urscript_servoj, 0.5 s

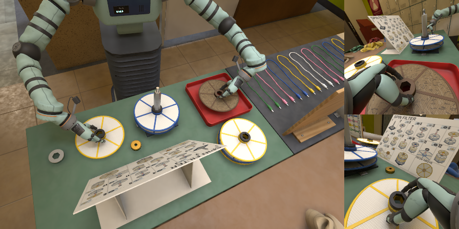R joints 48 52 -38 73 112 -59 12, 589 -227 19, -20 46 -87, 92 38 -1, 40, tips 13 3 105, 12 75 105, 5 36 62. L joints 33 57 -11 75 128 -91 2, 513 347 53, -29 -41 -87, -82 57 0, 26, tips 13 -13 104, 13 -66 105, 5 -38 53. Torso joints 218. Base. Camera 1002 -94 772, -50 21 -84, 27 96 9
servoj([0.8394, 0.9080, -0.6704, 1.2806, 1.9498, -1.0223, 0.2031]) # right
rq_move(129) # right
set_thumb([0.013, 0.003, 0.105]) # right
set_index([0.012, 0.075, 0.105]) # right
set_middle([0.005, 0.036, 0.062]) # right
servoj([0.5764, 0.9924, -0.1961, 1.3015, 2.2261, -1.5874, 0.0275]) # left
rq_move(171) # left
set_thumb([0.013, -0.013, 0.104]) # left
set_index([0.013, -0.066, 0.105]) # left
set_middle([0.005, -0.038, 0.053]) # left
set_torso([0.218])
set_base([0.000, 0.000, 0.0000])

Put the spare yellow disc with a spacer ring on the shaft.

servoj([0.8391, 0.9072, -0.6702, 1.2789, 1.9502, -1.0224, 0.2014]) # right
set_thumb([0.012, 0.004, 0.105]) # right
servoj([0.6138, 0.9578, -0.2401, 1.2262, 2.1986, -1.6042, 0.0188]) # left
rq_move(219) # left
set_thumb([0.015, -0.033, 0.100]) # left
set_index([0.015, -0.046, 0.101]) # left
set_middle([0.005, -0.038, 0.052]) # left
